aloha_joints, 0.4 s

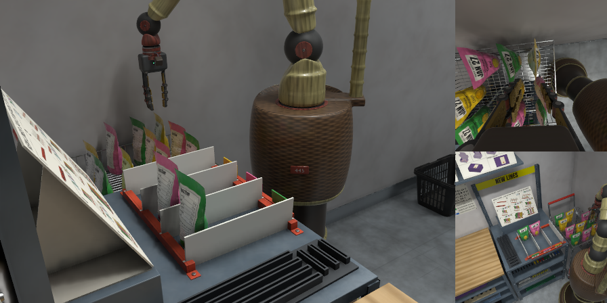R joints 89 9 34 95 1 43 54, 42 -525 141, 1 1 -100, -59 81 0, 42. Torso joints 259. Base. Camera 1493 -22 600, -90 -15 -40, -15 99 -3
[1.557, 0.149, 0.595, 1.657, 0.022, 0.749, 0.938, 0.32, 0.259, 0.000, 0.000, 0.000]

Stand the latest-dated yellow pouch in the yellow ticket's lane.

[1.644, 0.226, 0.608, 1.604, 0.002, 0.710, 0.881, 0.34, 0.259, 0.000, 0.000, 0.000]
